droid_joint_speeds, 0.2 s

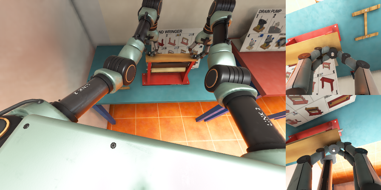R joints 69 -3 41 -1 -110 95, 693 -205 255, 0 0 -100, -4 -100 0, 17, tips 0 -18 145, 12 16 147, -12 16 146. L joints 66 -17 46 -7 -112 -84, 667 76 255, 0 -1 -100, 11 99 0, 17, tips 0 18 144, 12 -17 146, -12 -16 146. Torso joints 749. Base. Camera 124 13 692, 47 9 -88, 19 -98 0

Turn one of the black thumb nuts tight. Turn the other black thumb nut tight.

[0.01, 0.00, 0.00, 0.00, -0.01, 0.00, 0.97, 0.000, -0.174, 0.105, 0.000, 0.140, 0.072, 0.000, 0.140, 0.071, 0.00, 0.01, 0.01, 0.01, -0.02, -0.01, 0.97, 0.000, 0.177, 0.104, 0.000, -0.135, 0.067, 0.000, -0.132, 0.065, 0.000, 0.000, 0.000, 0.00]
